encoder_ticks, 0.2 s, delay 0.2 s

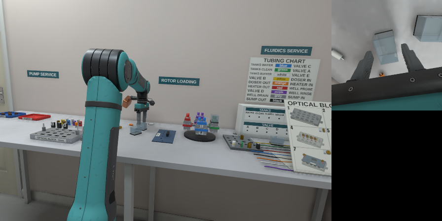R joints 11 9 92 0 79 -70, 733 -131 53, 0 0 -100, -86 51 0, 58. Base. Camera -320 -126 312, 97 -15 -17, -14 -99 5
2174,2147,3099,2049,2943,1246,58,0,0,2048

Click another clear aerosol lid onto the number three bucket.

2174,2148,3116,2049,2924,1246,58,0,0,2048
